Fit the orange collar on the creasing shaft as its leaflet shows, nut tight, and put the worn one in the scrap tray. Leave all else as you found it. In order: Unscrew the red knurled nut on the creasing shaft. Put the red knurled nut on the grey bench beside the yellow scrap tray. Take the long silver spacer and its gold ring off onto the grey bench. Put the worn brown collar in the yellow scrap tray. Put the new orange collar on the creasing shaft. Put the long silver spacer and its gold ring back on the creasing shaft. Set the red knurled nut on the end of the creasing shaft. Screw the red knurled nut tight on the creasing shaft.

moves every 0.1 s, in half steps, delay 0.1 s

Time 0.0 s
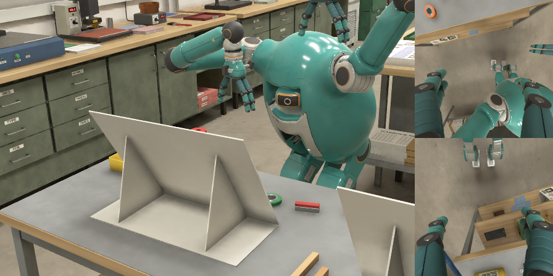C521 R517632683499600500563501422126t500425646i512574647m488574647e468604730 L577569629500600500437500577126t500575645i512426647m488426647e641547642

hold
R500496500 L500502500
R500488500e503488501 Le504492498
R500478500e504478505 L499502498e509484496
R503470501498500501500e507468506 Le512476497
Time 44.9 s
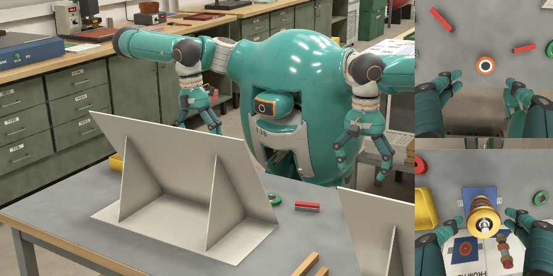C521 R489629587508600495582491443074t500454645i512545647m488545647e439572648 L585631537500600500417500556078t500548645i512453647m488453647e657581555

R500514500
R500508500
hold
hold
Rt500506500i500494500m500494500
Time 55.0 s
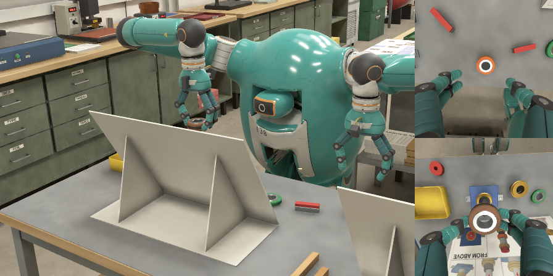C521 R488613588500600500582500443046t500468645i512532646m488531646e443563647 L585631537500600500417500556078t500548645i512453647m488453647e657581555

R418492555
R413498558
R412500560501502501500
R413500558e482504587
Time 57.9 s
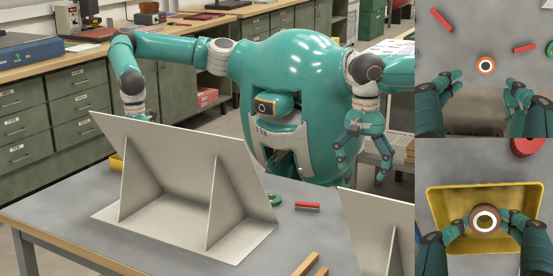C521 R443653618500600500582500443046t500468645i512532646m488531646e429579690 L585631537500600500417500556078t500548645i512453647m488453647e657581555

hold
hold
Rt500525493i500479495m500480495 L497518500
Rt500509498i500493499m500493499 L494538500
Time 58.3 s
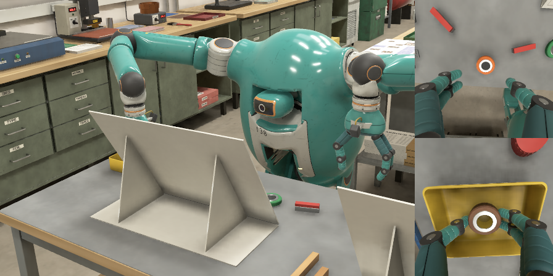C521 R443654618500600500582500443046t500468645i512532646m488531646e429579690 L585631537500600500417500556078t500548645i512453647m488453647e657581555

R500500500t500499500i500501500m500501500 L493556502
R500496500t500498500i500502500m500502500 L493562502500502500500
R499486501t500498500i500503500m500503500 L494552500
R500468500t500497500i500504500m500504500 L497536500
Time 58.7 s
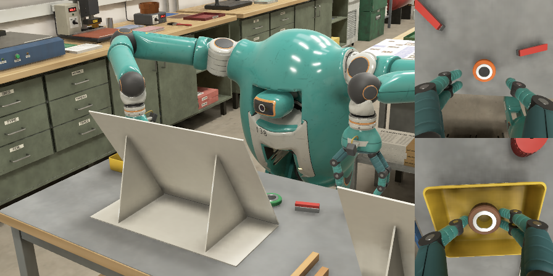C521 R443653618500600500582500443051t500465645i512534646m488533646e429579690 L584643538500600500418500557078t500548645i512453647m488453647e656586553

R500444500t500497500 L500520500
R500426500 L500512500
R500420500t500498500m500502500
R500424500e507474504
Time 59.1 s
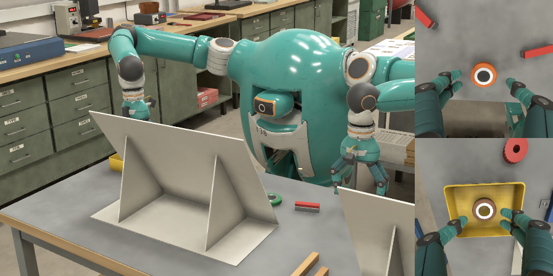C521 R443641618500600499582500443057t500462645i512537646m488537646e430576691 L583648538500600500418500557078t500548645i512453647m488453647e656588553

R500442500e507476501
R500462500
R500484500
hold
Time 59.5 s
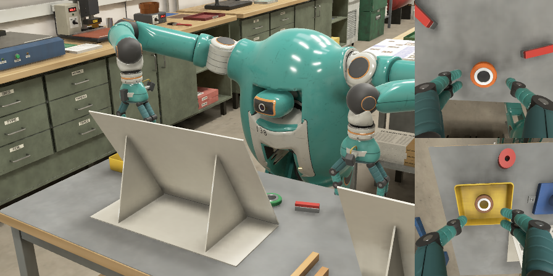C521 R443629618500600500582500443059t500461645i512537646m488538646e431571692 L583648538500600500418500557078t500548645i512453647m488453647e656589553

hold
hold
L500514500t500491500i500508500m500508500
L500528500t500487500i500512500m500512500
L500532500t500488500i500512500m500512500
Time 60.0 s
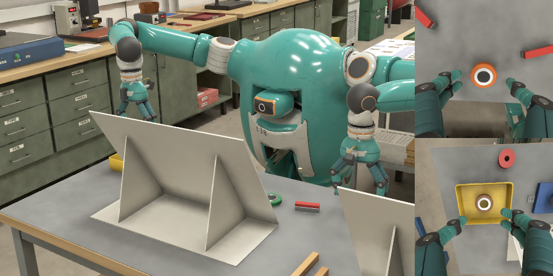C521 R443629618500600500582500443059t500461645i512537646m488538646e431571692 L583649538500600500418500557075t500547645i512455647m488455647e656589553

L500528500t500488500i500512500m500512500
L500518500t500496500i500503500m500503500
Lt500487497i500510498m500510498
Lt500475492i500518495m500519495
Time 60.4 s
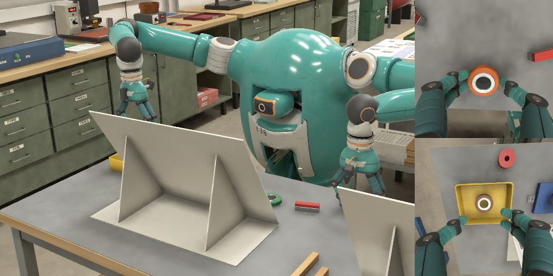C521 R443629618500600500582500443059t500461645i512537646m488538646e431571692 L583654538500600500418500557050t500534646i512468647m488467647e656592553

Lt500468488i500524493m500525493
hold
Lt500467488i500525493m500528492
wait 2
L500482500
L500460500
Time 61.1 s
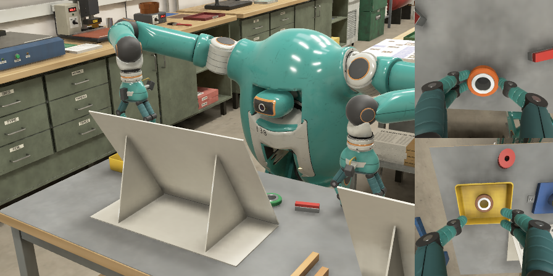C521 R443629618500600500582500443059t500461645i512537646m488538646e431571692 L583654538500600500418500557046t500531645i512469646m488468646e656592553

L494434503
L488418508
L471412517
L451416526
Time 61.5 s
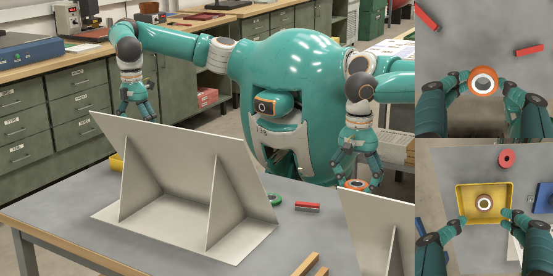C521 R443629618500600500582500443059t500461645i512537646m488538646e431571692 L581639539500600500418500557046t500531645i512469646m488468646e655587552

L433432534e426508453
L421450541e412490454
L417462545e408474461
L414464546e408458469
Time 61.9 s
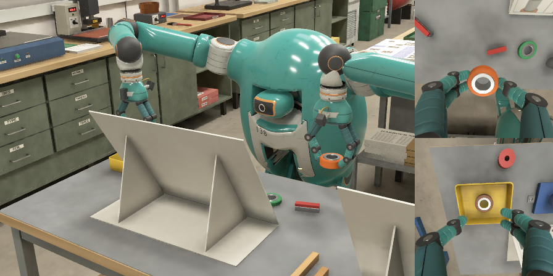C521 R443629618500600500582500443059t500461645i512537646m488538646e431571692 L564625548500600500418500557046t500531645i512469646m488468646e635586541

L411466546e404452477
L411468546e400456484
L410466547499500501500e399458491
L410466547e397458499
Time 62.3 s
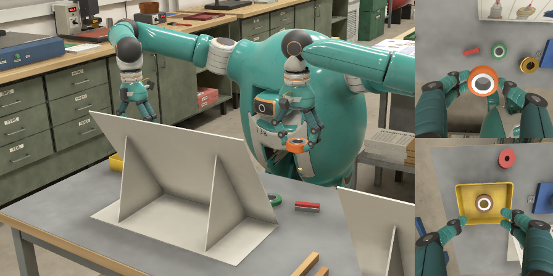C521 R443629618500600500582500443059t500461645i512537646m488538646e431571692 L544618558500600500418500557046t500531645i512469646m488468646e613576537

L413468547e400466505
L413468547e403456516
L410472547e405456523
L410476547
